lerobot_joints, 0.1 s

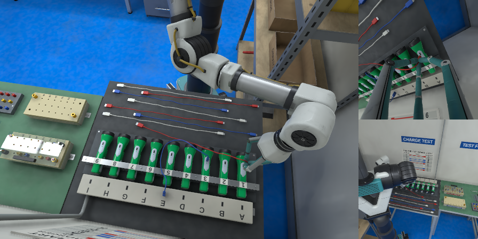R joints 38 6 -34 75 18 -111 34, 612 -156 906, -3 -16 -99, 100 -8 -2, 1, tips 0 -6 199, 6 3 199, -6 5 199. Torso joints 519. Base. Camera 668 -429 1594, -39 17 -91, 40 92 0
{"j1.pos": 38.5, "j2.pos": 6.0, "j3.pos": -33.8, "j4.pos": 75.3, "j5.pos": 18.0, "j6.pos": -111.2, "j7.pos": 34.2, "grip.pos": 1, "thumb_x.pos": 0.0, "thumb_y.pos": -5.6, "thumb_z.pos": 199.3, "index_x.pos": 6.4, "index_y.pos": 3.4, "index_z.pos": 198.7, "middle_x.pos": -6.0, "middle_y.pos": 5.0, "middle_z.pos": 199.3, "t1.pos": 518.5, "forward.pos": 0.0, "left.pos": 0.0, "turn_left.pos": 0.0}

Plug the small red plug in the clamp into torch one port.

{"j1.pos": 40.5, "j2.pos": 5.3, "j3.pos": -34.5, "j4.pos": 71.1, "j5.pos": 19.4, "j6.pos": -111.4, "j7.pos": 32.3, "grip.pos": 0, "thumb_x.pos": 0.0, "thumb_y.pos": 2.2, "thumb_z.pos": 196.4, "index_x.pos": -3.1, "index_y.pos": -2.1, "index_z.pos": 195.3, "middle_x.pos": 3.5, "middle_y.pos": -1.6, "middle_z.pos": 195.2, "t1.pos": 518.5, "forward.pos": 0.0, "left.pos": -0.1, "turn_left.pos": 0.0}
